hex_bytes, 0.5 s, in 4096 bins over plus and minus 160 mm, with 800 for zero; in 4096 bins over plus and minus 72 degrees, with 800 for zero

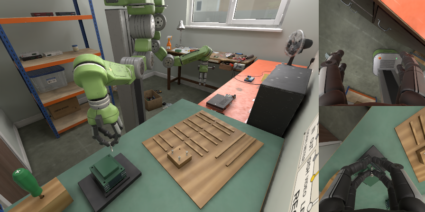R -185 383 388, 1 100 2, 100 -1 7, 0, tips 19 -6 146, 18 7 146, -18 7 147, -18 -9 147. L 364 532 1238, 0 100 0, -21 0 -98, 126, tips 18 74 147, 18 -74 147, -18 -74 147, -18 74 147. Base. Camera 1378, -2 54 84, 100 3 0

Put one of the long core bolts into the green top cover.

7F07928988067FB7FEFFF800800800800800800800800800800800800800800800800800800000800800800800800800800800800800800800800800800
